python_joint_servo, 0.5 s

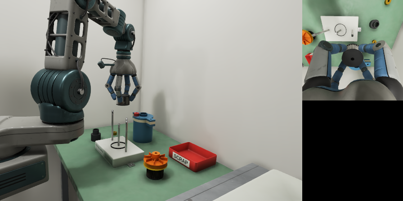R joints 33 -52 2 108 0 69 -12, 512 13 223, 1 0 -100, 86 50 1, 51, tips 0 -35 157, 35 0 156, 0 35 157, -35 0 156. Torso joints 580. Base. Camera -60 -621 375, 75 63 -19, 65 -76 5
arm.servo_j([0.580, -0.904, 0.041, 1.893, 0.003, 1.198, -0.205])
arm.gripper.move(0.051)
arm.move_thumb(0.000, -0.035, 0.157)
arm.move_index(0.035, 0.000, 0.156)
arm.move_middle(0.000, 0.035, 0.157)
arm.move_ring(-0.035, 0.000, 0.156)
torso.move(0.580)
base.move(0.000, 0.000, 0.000)

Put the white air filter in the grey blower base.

arm.servo_j([0.760, -1.048, -0.067, 2.191, 0.004, 1.020, -0.233])
arm.gripper.move(0.037)
arm.move_thumb(0.000, -0.025, 0.153)
arm.move_index(0.021, 0.000, 0.151)
arm.move_middle(0.000, 0.019, 0.150)
arm.move_ring(-0.021, 0.000, 0.151)
